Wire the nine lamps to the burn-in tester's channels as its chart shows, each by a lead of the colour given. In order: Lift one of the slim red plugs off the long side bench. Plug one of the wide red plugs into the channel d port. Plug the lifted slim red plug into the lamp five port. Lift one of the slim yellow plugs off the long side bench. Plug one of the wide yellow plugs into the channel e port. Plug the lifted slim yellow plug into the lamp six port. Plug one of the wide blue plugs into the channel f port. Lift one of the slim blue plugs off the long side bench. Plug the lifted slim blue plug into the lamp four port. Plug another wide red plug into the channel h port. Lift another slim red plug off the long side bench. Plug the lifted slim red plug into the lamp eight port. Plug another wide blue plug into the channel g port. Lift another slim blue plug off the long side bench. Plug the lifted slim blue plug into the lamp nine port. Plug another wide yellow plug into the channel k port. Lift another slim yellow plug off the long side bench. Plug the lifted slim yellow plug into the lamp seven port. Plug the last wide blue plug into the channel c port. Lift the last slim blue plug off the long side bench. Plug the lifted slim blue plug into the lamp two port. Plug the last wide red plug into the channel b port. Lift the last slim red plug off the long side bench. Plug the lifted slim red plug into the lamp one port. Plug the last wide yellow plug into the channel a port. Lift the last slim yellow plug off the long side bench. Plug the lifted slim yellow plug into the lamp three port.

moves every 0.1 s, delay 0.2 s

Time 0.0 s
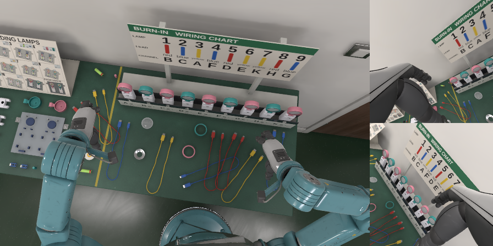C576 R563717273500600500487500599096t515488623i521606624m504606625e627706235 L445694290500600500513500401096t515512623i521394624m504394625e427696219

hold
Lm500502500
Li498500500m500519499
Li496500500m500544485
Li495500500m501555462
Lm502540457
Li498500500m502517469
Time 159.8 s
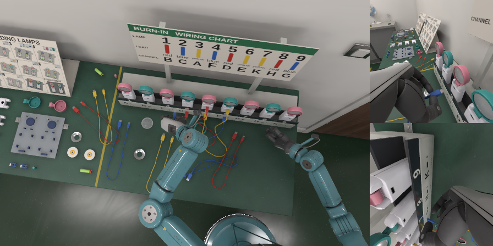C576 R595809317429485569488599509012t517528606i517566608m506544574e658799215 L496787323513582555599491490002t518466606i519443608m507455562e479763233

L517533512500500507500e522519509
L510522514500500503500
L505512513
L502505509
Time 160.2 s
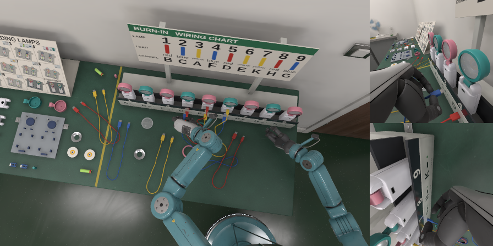C576 R595809317429485569488599509012t517528606i517566608m506544574e658799215 L505805328502584555599505489002t519466606i519443608m507455562e490773238

L501501504
hold
L500500500
hold
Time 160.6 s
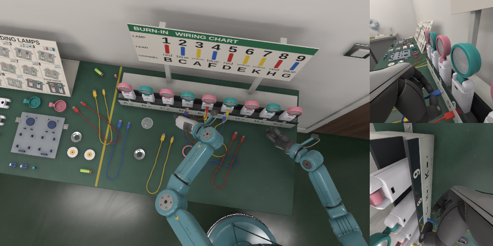C576 R595809317429485569488599509012t517528606i517566608m506544574e658799215 L506806330502584555599505489002t519466606i519443608m507455562e492773239

Lt501491496i502510494m500500501
L500500503500501500500t502484492i503516490m500501501
L501500506500502500500t503481489i504518487
L502500511499503500500t502480489i503519487
L502500514499504500500m500500499
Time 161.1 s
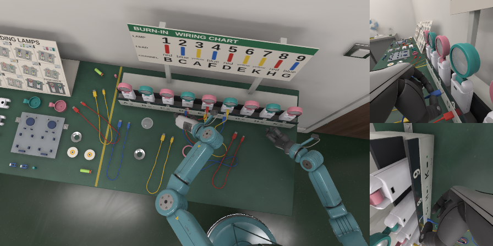C576 R595809317429485569488599509012t517528606i517566608m506544574e658799215 L506806332503584555599505487001t519465606i519443608m507455563e492773239

L501501512499504500500
L501501508499503500500t502480488i504520486
hold
hold
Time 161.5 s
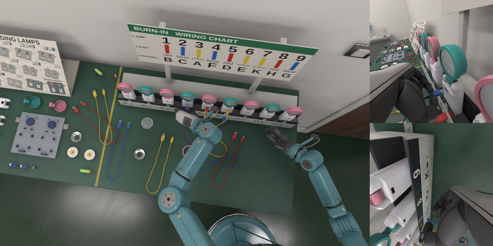C576 R595809317429485569488599509012t517528606i517566608m506544574e658799215 L506807336506585553598504482001t519465606i519443608m507455563e495772242

L500500500
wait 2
L500499500500500501500
L501498500499501501500
L501499501499501501500
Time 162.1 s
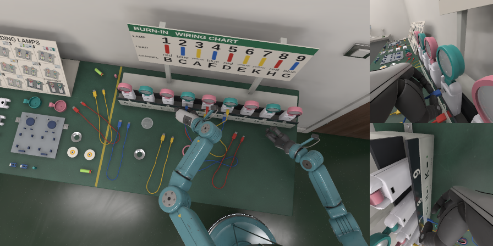C576 R595809317429485569488599509012t517528606i517566608m506544574e658799215 L506807337506585553598504482001t519465606i519443609m507455563e495772242

hold
L500500502
L500500502
L501500502
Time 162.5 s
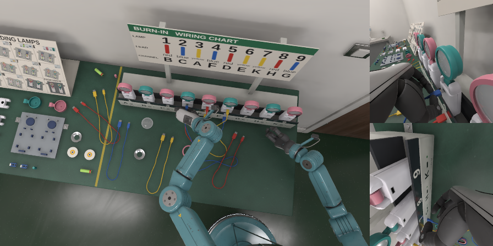C576 R595809317429485569488599509012t517528606i517566608m506544574e658799215 L507806337505585552598506481001t519465606i519443609m507455563e496772242

L501500503
hold
L501500503
hold
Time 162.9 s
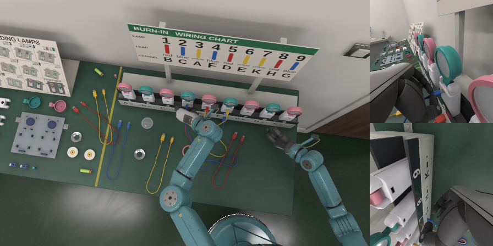C576 R595809317429485569488599509012t517528606i517566608m506544574e658799215 L507806338505585552598506481001t518465606i519443609m507455563e496772243

hold
L501499504499499500500
L502499505498498501500
L502499505498499501500
